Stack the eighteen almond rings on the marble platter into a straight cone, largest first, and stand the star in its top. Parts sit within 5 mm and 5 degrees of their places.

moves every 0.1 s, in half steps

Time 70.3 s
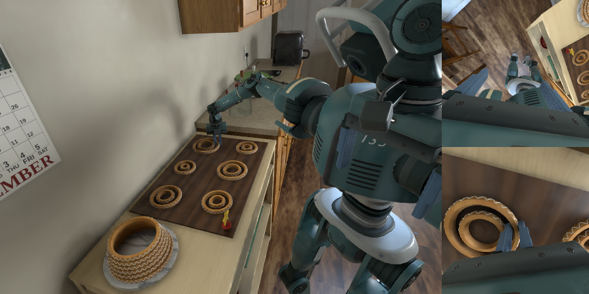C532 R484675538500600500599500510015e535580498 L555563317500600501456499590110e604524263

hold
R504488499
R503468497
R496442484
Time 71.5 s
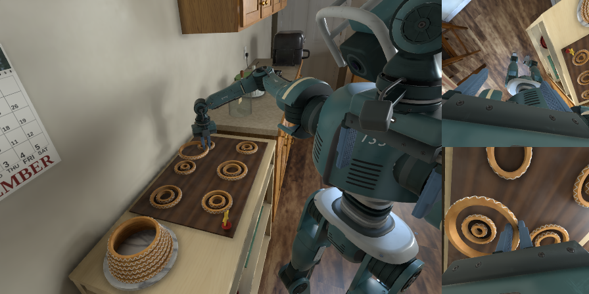C532 R471655499500600500596500528015e543574500 L555563317500600501456499590110e604524263

R462482396498480501500
R464482395498478499500
R464482395500478500500
R464482397500478500500
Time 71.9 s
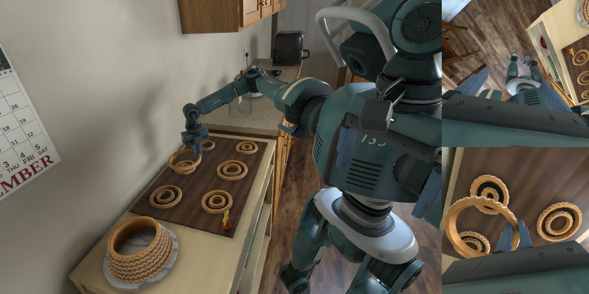C532 R463651477500600501590500543015e534575498 L555563317500600501456499590110e604524263

R464482397498478499500
R464482397498478501500
R464482397499478502500
R462482396500478500500
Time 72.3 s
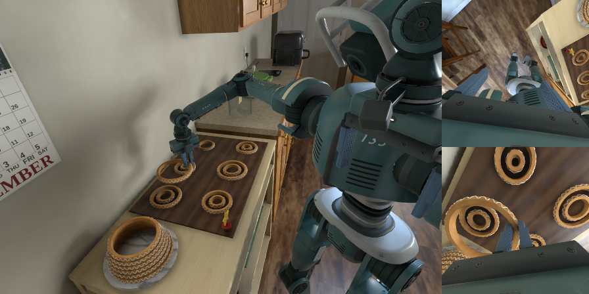C532 R455647454500600500582500558015e521576492 L555563317500600501456499590110e604524263

R464482397500478500500
R464482397498480501500e431498450
R464482397498480501500e432494446
R464482395500480500500
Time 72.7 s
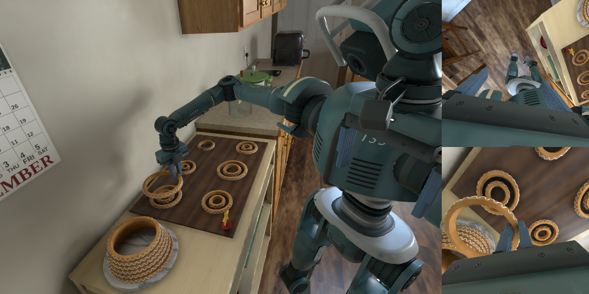C532 R447643432500600500571500570015e505576482 L555563317500600501456499590110e604524262

R462484396500480500500
R462488396499482502500
R464490397499482502500
R464490395500484500500
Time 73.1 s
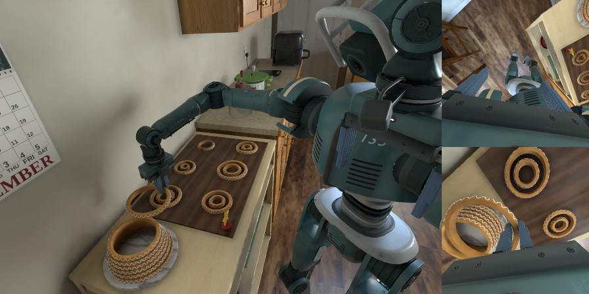C532 R439641409500600500561500579015e492576465 L555563317500600501456499590110e604524263

R464492397498486499500
R466496404498488501500
R471500416499490502500
R480510443499494502500
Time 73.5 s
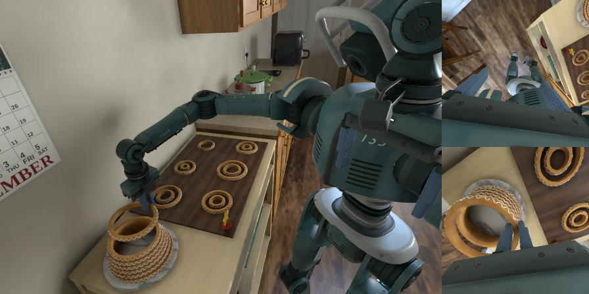C532 R432640389500600500554500584015e483577446 L555563317500600501456499590110e604524263

R489518470
R496516493
hold
R499500502
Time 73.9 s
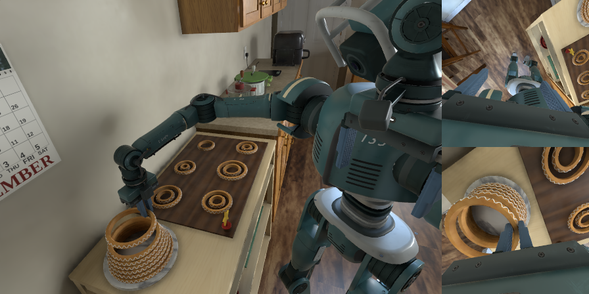C532 R431643387500600500554500584015e482578442 L555563317500600501456499590110e604524263

R500500500
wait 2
R500508500500498500500
R500516500
R500524500
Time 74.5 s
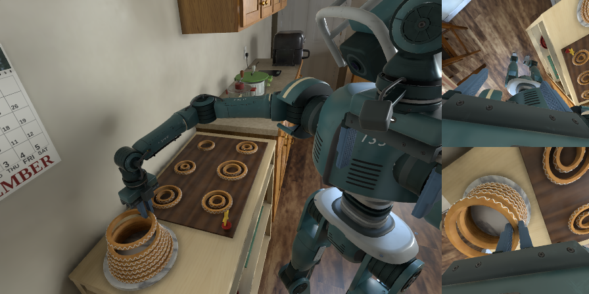C532 R431645387500600500553500585015e482579442 L555563317500600501456499590110e604524263

R500526500
R500524500
R500516500
R500512500
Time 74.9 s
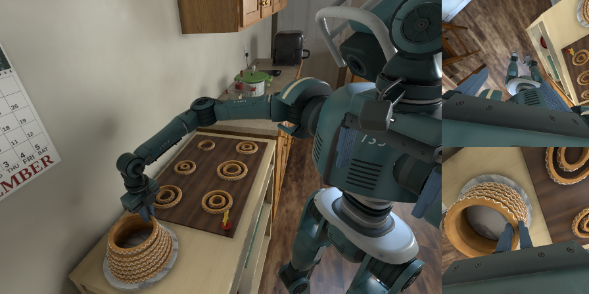C532 R431650387500600500553500585015e482581441 L555563317500600501456499590110e604524263

R500508500500500500510
R500504500500500500507
hold
hold
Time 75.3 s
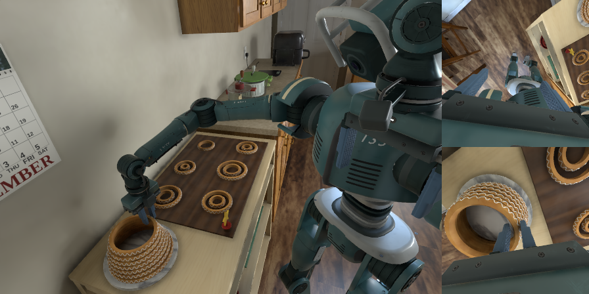C532 R431651387500600500553500585022e482582441 L555563317500600501456499590110e604524263

hold
hold
R500484500
R503468503
R516454519
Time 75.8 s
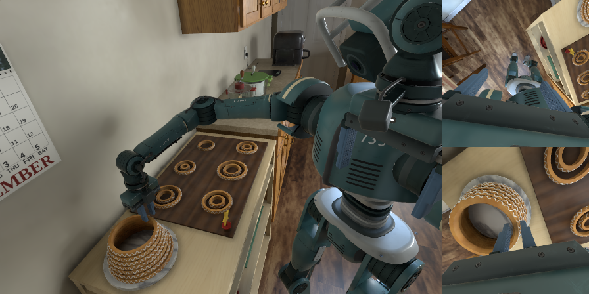C532 R432646388500600500553500585022e482580442 L555563317500600501456499590110e604524263

R531454539e512470555
R545476562
R560504578
R566516584
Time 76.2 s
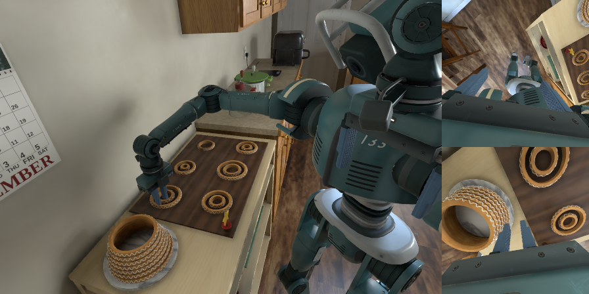C532 R443643402499600500553501585022e488577458 L555563317500600501456499590110e604525263

R566518584501500498500
R566518584
R566518586
R564518586
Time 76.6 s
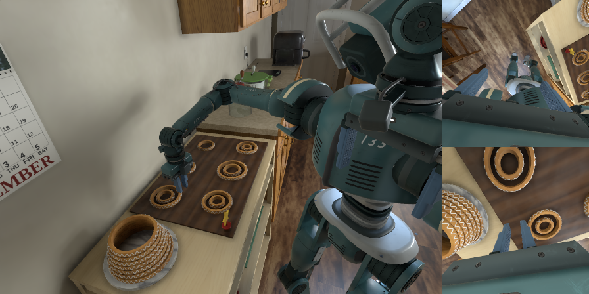C532 R457646420500600500553500585022e501578477 L555563317500600501456499590110e604525263

R564518584e573494567
R566516584
R564516584
R566518586
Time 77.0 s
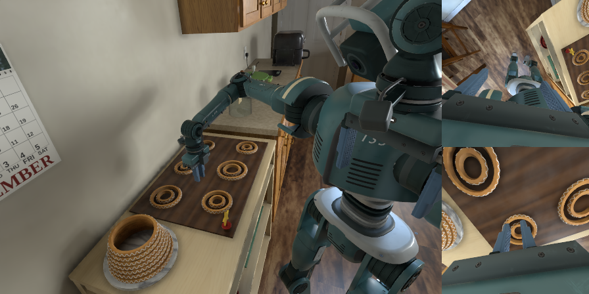C532 R471650439500600500553500585022e518576491 L555563317500600501456499590110e604524262

R564516586
R564516584e597492541
R564518584e597494532
R566518584e601490525
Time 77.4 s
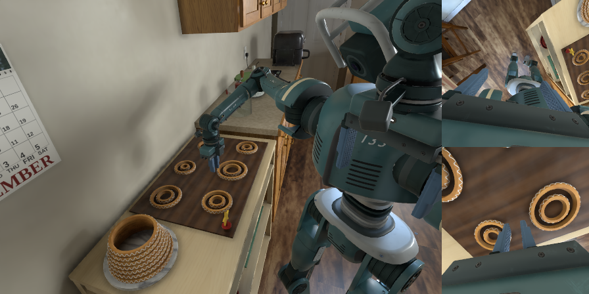C532 R485654457500600500553500585022e539575500 L555563317500600501456499590110e604524263

R566516584e597484516
R564516584e593482508
R564518584e589484501
R564518584e588484497
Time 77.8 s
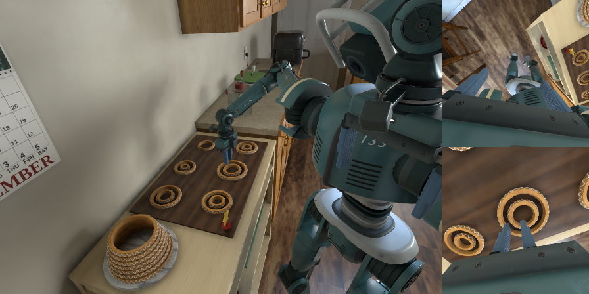C532 R500658475500600500553500585022e560571502 L555563317500600501456499590110e604525263

R563518583
R555526573
R544534560
R526534534
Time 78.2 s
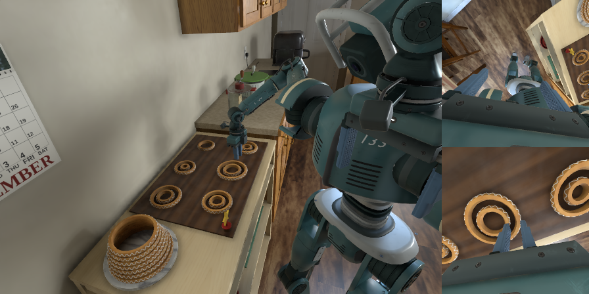C532 R511664490500600500553500585022e572568500 L555563317500600501456499590110e604524263

R510530511
R501520502
R500510500
Re502508501
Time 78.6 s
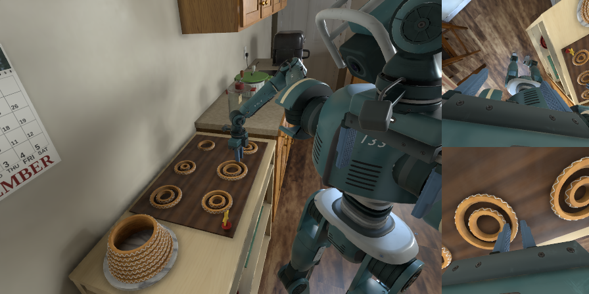C532 R511668490500600500553500585022e571569500 L555563317500600501456499590110e604524263

hold
R500500500500502500500
hold
hold
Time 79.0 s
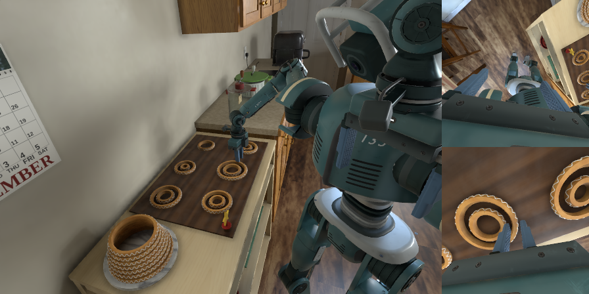C532 R511668490500600500554500584022e572569500 L555563317500600501456499590110e604524263

R498506501
R496514501
R496518501
R500520500
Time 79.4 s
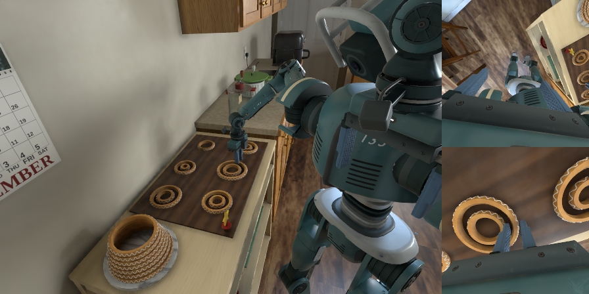C532 R511671491500600500554500584022e570570501 L555563317500600501456499590110e604524263

R500520500
R500520500
R500514500
R500508500
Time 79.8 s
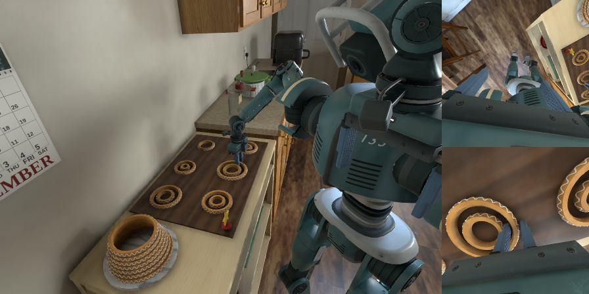C532 R511675490500600500554500584022e568571501 L555563317500600501456499590110e604524263

hold
R500502500500500500489
hold
hold
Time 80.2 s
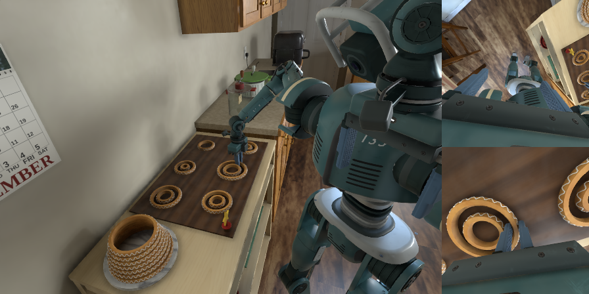C532 R511675490500600500554500584015e567571501 L555563317500600501456499590110e604524263

hold
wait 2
R501484502
R499466502
R491442487e524486496
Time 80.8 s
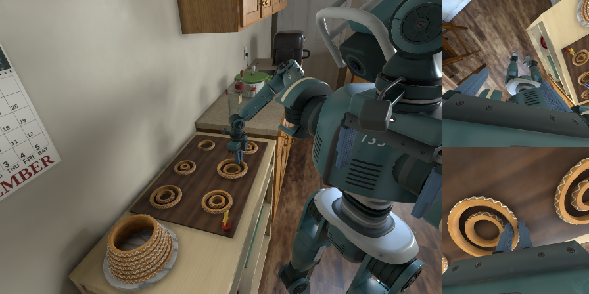C532 R511671491500600500554500584014e569570501 L555563317500600501456499590110e604524263

R479428471e519490497
R461440446e487498503
R446460425e448510507
R436472416
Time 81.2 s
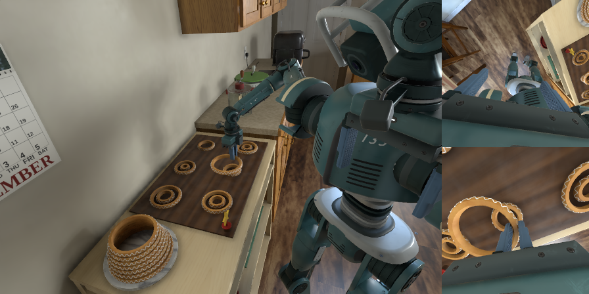C532 R503659480500600500554499584014e566570501 L555563317500600501456499590110e604524263

R434474416
R436474414
R436474414
R436474414
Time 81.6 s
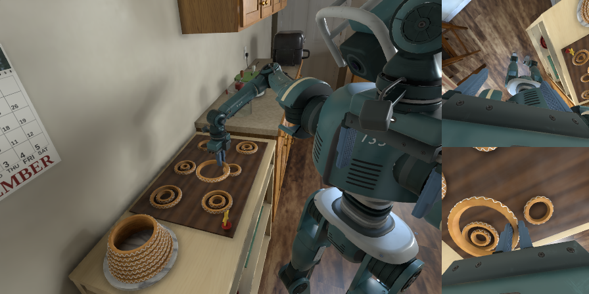C532 R489653462500600501554499584014e547572501 L555563317500600501456499590110e604524263

R436474414
R436472416
R436472416
R436472414
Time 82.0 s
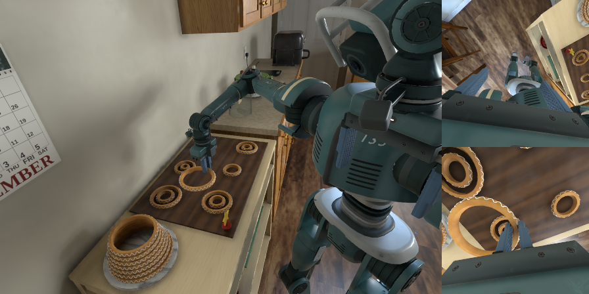C532 R475647443501600500554499584014e526575495 L555563317500600501456499590110e604524263

R438474415
R437474417
R436474416e417498438
R436476414e421490433
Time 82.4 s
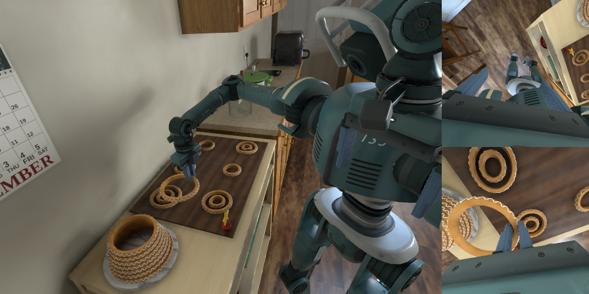C532 R461641425501600500554499584014e507577483 L555563317500600501456499590110e604524263

R436478414
R436484414
R434490414
R434494414
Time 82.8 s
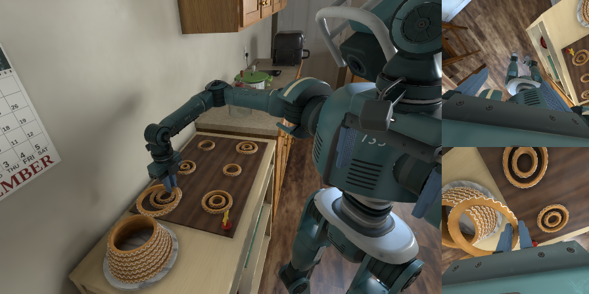C532 R447637406501600500554499584014e492576465 L555563317500600501456499590110e604524263

R436494414
R441496420
R448500432
R464510455
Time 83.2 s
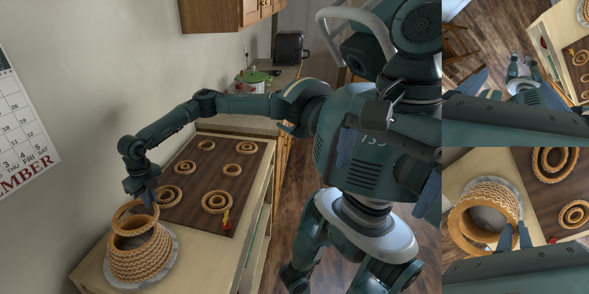C532 R434636389501600500554499584014e483576445 L555563317500600501456499590110e604524263

R481518478
R493516496
R498508501
hold
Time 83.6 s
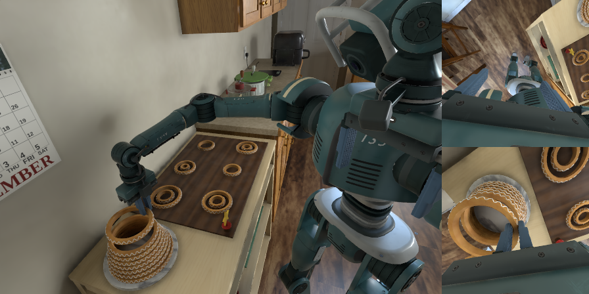C532 R432639386500600500554500584014e482578441 L555563317500600501456499590110e604524263

hold
hold
R500508500
R500518500
R500524500
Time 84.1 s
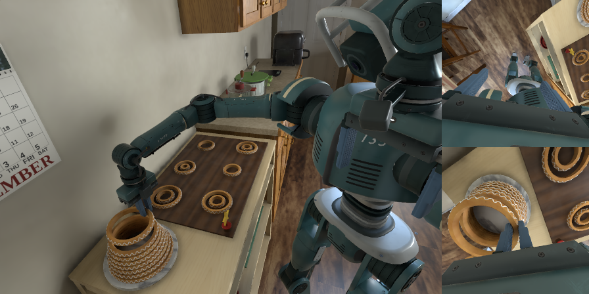C532 R432641386500600500554500584014e482579441 L555563317500600501456499590110e604524263

R500526500
R500524500499498502500
R500516500
R502510501500500500500
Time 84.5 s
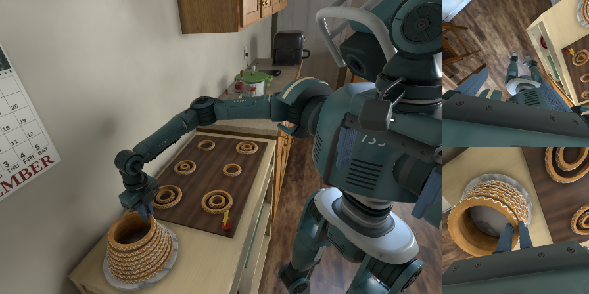C532 R432646386500600500553500585014e482581441 L555563317500600501456499590110e604524263

R500508500500500500510
R500506500500500500507
R500502500
hold
